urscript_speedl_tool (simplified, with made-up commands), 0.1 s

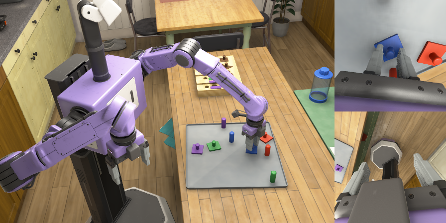R -163 742 678, 0 100 0, -77 0 -63, 94. L 280 1049 1060, 0 100 0, 76 0 65, 31. Base. Camera 1082, -5 62 78, 100 8 0

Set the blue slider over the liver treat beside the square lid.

right: speedl(in_tool([0.000, 0.000, 0.000, 0.00, 0.00, 0.00]), a=5)
right: rq_move(0)
left: speedl(in_tool([0.006, 0.001, 0.001, 0.02, -0.04, 0.00]), a=5)
left: rq_move(255)
set_base([0.000, 0.000, 0.00])
